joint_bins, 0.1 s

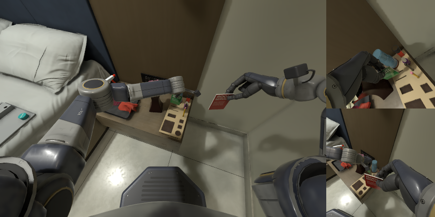R joints 83 61 -50 122 87 -88 34, 398 -249 426, 5 51 -86, 100 3 7, 0, tips 15 39 124, 24 52 125, 6 52 125, -10 43 56, -22 42 51. L joints -2 76 -95 63 41 -60 60, 600 -88 203, 10 9 -99, -95 32 -7, 0, tips 15 -38 124, 24 -51 125, 6 -52 125, -11 -43 56, -22 -42 51. Torso joints 256. Base. Head 0 54. Camera 106 -1 755, 58 0 -81, 0 -100 0

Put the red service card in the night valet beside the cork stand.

128 128 128 128 128 128 128 1 128 128 128 128 128 128 128 128 128 128 128 128 128 128 128 126 122 126 122 123 133 130 0 128 128 128 128 128 128 128 128 128 128 128 128 128 128 128 128 128 128 128 128 128
